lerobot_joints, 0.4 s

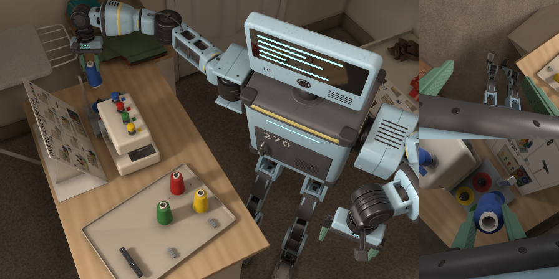R joints 99 114 -79 53 104 -94 -91, 100 -827 272, 18 11 -98, 53 -85 1, 39. L joints -6 136 42 115 -49 79 -128, 388 254 406, 1 -1 -100, 7 -100 1, 110. Torso joints 470. Base. Camera 961 176 1430, -54 -30 -79, -50 87 1
{"right_j1.pos": 98.8, "right_j2.pos": 113.7, "right_j3.pos": -79.0, "right_j4.pos": 53.1, "right_j5.pos": 103.9, "right_j6.pos": -94.1, "right_j7.pos": -91.4, "right_grip.pos": 36, "left_j1.pos": -6.2, "left_j2.pos": 136.1, "left_j3.pos": 41.5, "left_j4.pos": 115.4, "left_j5.pos": -49.1, "left_j6.pos": 78.7, "left_j7.pos": -128.2, "left_grip.pos": 100, "t1.pos": 469.6, "forward.pos": 0.0, "left.pos": 0.0, "turn_left.pos": 0.0}

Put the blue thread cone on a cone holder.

{"right_j1.pos": 107.4, "right_j2.pos": 110.0, "right_j3.pos": -99.9, "right_j4.pos": 44.7, "right_j5.pos": 110.1, "right_j6.pos": -83.2, "right_j7.pos": -94.3, "right_grip.pos": 27, "left_j1.pos": -6.2, "left_j2.pos": 136.1, "left_j3.pos": 41.5, "left_j4.pos": 115.4, "left_j5.pos": -49.2, "left_j6.pos": 78.8, "left_j7.pos": -128.3, "left_grip.pos": 100, "t1.pos": 469.6, "forward.pos": 0.0, "left.pos": 0.0, "turn_left.pos": 0.0}
